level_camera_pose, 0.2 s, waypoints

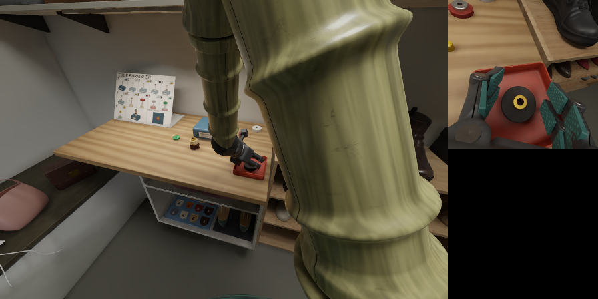R 117 455 559, 50 71 50, 71 -1 -70, 68. Head -27 36. Camera 503, 0 59 81, 100 0 0
R529614390550571550571499430068 E500500

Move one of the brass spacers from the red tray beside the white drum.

R529612390550570550571499430068
